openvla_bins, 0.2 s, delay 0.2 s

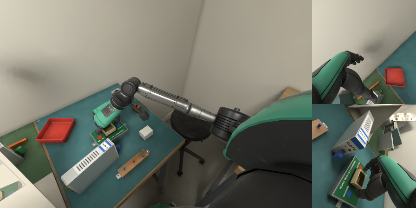R -196 94 559, -26 47 85, -73 48 -49, 37, tips 14 11 124, 15 81 125, 6 44 67, -10 41 58, -22 41 53. L -431 -78 327, -3 70 71, 52 62 -59, 96, tips 15 12 123, 21 -106 124, 4 -106 125, -13 -107 122, -28 -104 102. Base. Camera 526, 3 -70 -71

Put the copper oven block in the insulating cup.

147 107 145 124 119 114 99 128 128 128 128 128 128 128 127 129 128 128 129 128 128 129 128 128 128 128 128 128 255 128 128 128 128 128 128 128 128 128 128 128 128 128 128 128 128 128 128
